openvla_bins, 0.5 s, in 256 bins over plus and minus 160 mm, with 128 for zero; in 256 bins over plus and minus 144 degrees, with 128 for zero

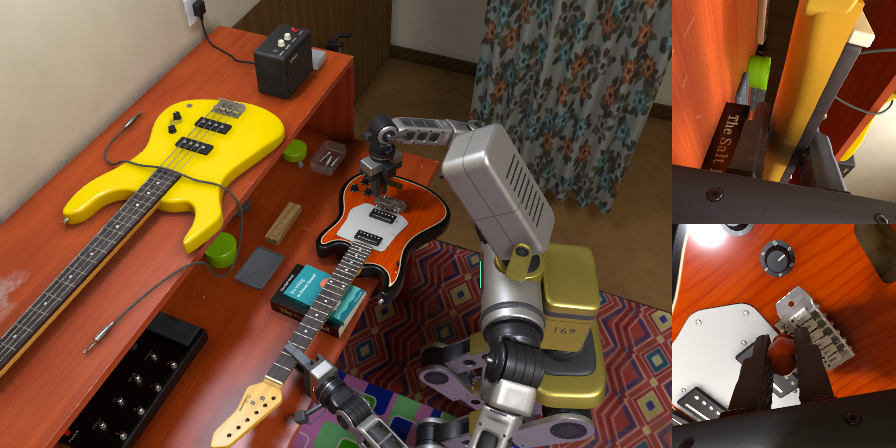R 121 -92 1811, 0 72 70, 80 -42 43, 17. L -104 294 1486, -68 -51 52, 1 -72 -70, 22. Base. Camera 1368, -3 -68 -73

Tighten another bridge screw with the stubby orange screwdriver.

126 132 128 128 96 97 23 128 128 128 128 128 128 0 128 128 128
